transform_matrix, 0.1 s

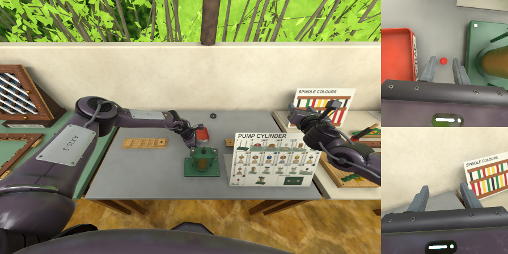R 618 -424 357, 96 -24 -17, -24 -97 0, 61. L 572 0 61, 5 -50 -86, -99 -10 -1, 32. Base. Camera 135 6 711, 67 7 -74, 10 -99 0
right matrix: 0.167 -0.243 0.955 0.618 -0.043 -0.970 -0.239 -0.424 0.985 -0.001 -0.173 0.357; gripper: 0.061
left matrix: 0.084 -0.995 0.055 0.572 -0.860 -0.100 -0.501 0.000 0.504 -0.005 -0.864 0.061; gripper: 0.032
base: 0.000 0.000 0.000

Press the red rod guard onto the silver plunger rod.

left matrix: 0.084 -0.995 0.055 0.574 -0.860 -0.100 -0.501 -0.003 0.504 -0.005 -0.864 0.055
